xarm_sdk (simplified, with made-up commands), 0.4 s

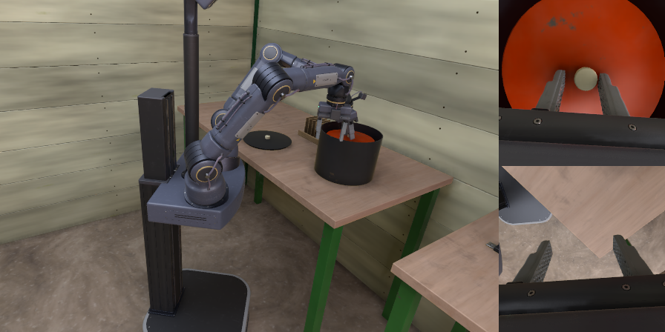R 483 20 245, -1 0 -100, 100 0 -1, 75. L 596 236 184, 33 12 -94, 34 -94 -1, 40. Base. Camera 296 -1179 681, -7 89 -44, 99 11 6
right.set_servo_cartesian([482.7, 19.8, 244.7, -179.6, -0.1, 90.0])
right.set_gripper_position(576)
left.set_servo_cartesian([596.1, 236.0, 183.8, -179.6, -20.6, 19.7])
left.set_gripper_position(312)
base.move(0.0, 0.0, 0.0)

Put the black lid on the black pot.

right.set_servo_cartesian([482.9, 19.8, 244.7, -179.6, -0.1, 90.0])
left.set_servo_cartesian([591.3, 243.3, 224.1, -179.9, -19.9, 19.8])
